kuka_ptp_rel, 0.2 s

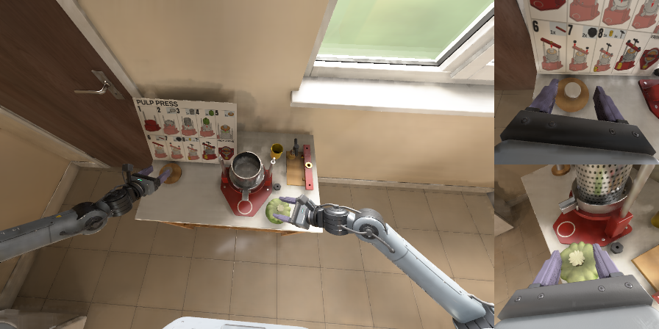R joints 4 56 -37 122 -42 -14 -140, 353 -115 110, 25 70 -67, 94 -34 0, 60. L joints 70 81 -124 112 17 -22 -100, 470 397 107, 78 -14 -61, -18 -98 0, 68. Torso joints 532. Base. Head 4 66. Camera 219 4 802, 41 3 -91, 7 -100 0

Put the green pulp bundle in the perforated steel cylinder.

R: PTP_REL {A1 -0.10, A2 -0.31, A3 -0.25, A4 -0.49, A5 0.27, A6 -0.02, A7 -0.56}
L: PTP_REL {A1 0.05, A2 0.12, A3 0.12, A4 -0.28, A5 -0.22, A6 0.37, A7 0.12}
